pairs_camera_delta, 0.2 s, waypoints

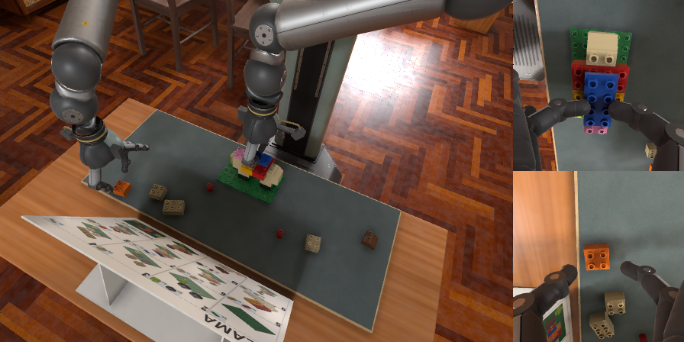R -342 15 745, -4 60 80, 33 -75 58, 46, tips 0 -32 145, 23 100 132, 0 31 147, -23 103 129. L 4 -36 738, -5 59 80, -45 70 -55, 17, tips 0 19 129, 23 -87 141, 0 -16 130, -23 -78 145. Base. Camera 688, 5 -59 -80

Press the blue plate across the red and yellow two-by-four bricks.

R: position x=+0 y=+0 z=+0 thumb thumb_x=+0 thumb_y=+0 thumb_z=+0 index index_x=+0 index_y=+3 index_z=-3 middle middle_x=+0 middle_y=+0 middle_z=+0 ring ring_x=+0 ring_y=+0 ring_z=+0 | L: position x=+0 y=+0 z=+0 rotation rx=+0.0 ry=-0.1 rz=+0.0 grip=-15 thumb thumb_x=+0 thumb_y=-7 thumb_z=-4 index index_x=+0 index_y=+0 index_z=+0 middle middle_x=+0 middle_y=+11 middle_z=-5 ring ring_x=+0 ring_y=+0 ring_z=+0 | base forward=+0 left=+0 turn_left=+0.0
